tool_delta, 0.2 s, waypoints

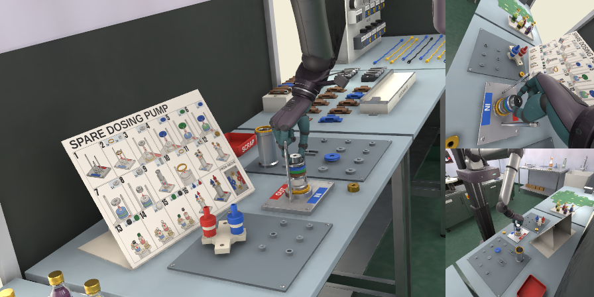R 111 457 1218, 0 100 -1, -83 0 -55, 13, tips 13 27 124, 15 66 125, 6 45 63, -10 43 56, -22 42 51. Base. Camera 1369, -4 32 95, 99 13 0

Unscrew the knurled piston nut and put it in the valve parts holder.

R503502500502490540504t501497500i500503500m500500500r501499500l501499501 B500500500
